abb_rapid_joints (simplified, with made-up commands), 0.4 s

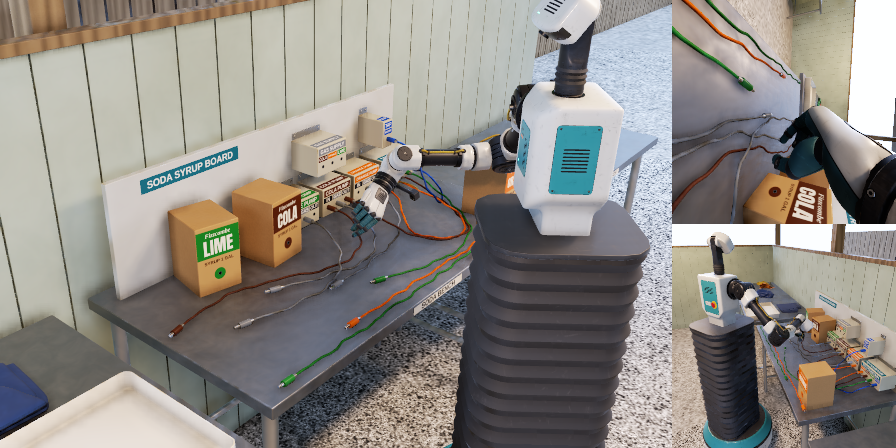R joints -8 49 108 88 -55 -107, 434 -318 110, 66 6 -75, -8 100 1, 10, tips 15 29 124, 15 65 125, 6 44 74, -10 40 66, -22 39 59. Torso joints 433. Base. Camera 447 1556 1053, 2 -90 -44, -100 -3 1
MoveAbsJ [-7.8,49.1,107.5,88.1,-54.7,-107.4], v10, fine, tool0;
g_MoveTo 10.2;
Set_thumb [14.8,29.1,124.1];
Set_index [15.0,64.9,124.9];
Set_middle [6.4,43.6,74.2];
Set_ring [-9.5,40.4,65.5];
Set_little [-21.6,39.1,59.3];
Set_torso [432.5];
Set_base [0.0,0.0,0.0];

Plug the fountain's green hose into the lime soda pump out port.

MoveAbsJ [-9.8,46.4,111.5,92.6,-66.0,-119.1], v200, fine, tool0;
g_MoveTo 10.1;
Set_thumb [14.6,28.7,124.2];
Set_index [14.8,64.6,124.9];
Set_middle [6.3,43.7,74.1];
Set_ring [-9.5,40.0,65.7];
Set_little [-21.3,38.9,59.5];
